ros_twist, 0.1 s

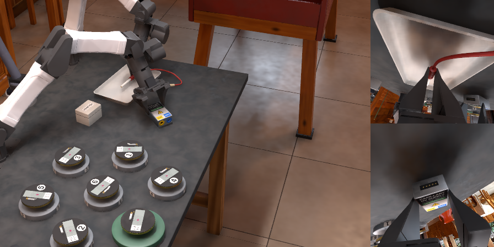R 477 20 34, 47 -21 -86, 70 69 21, 57. L 347 217 32, -21 -44 -87, 96 -27 -9, 13. Camera 906 -1489 1115, -17 79 -59, 98 22 1

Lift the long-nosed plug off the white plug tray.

right_twist: {linear: {x: -0.078, y: -0.049, z: 0.126}, angular: {x: 0.23, y: 0.01, z: 0.88}}
right_gripper: {position: 0.047}
left_twist: {linear: {x: 0.011, y: -0.006, z: 0.075}, angular: {x: -0.04, y: -0.22, z: 0.00}}
left_gripper: {position: 0.003}
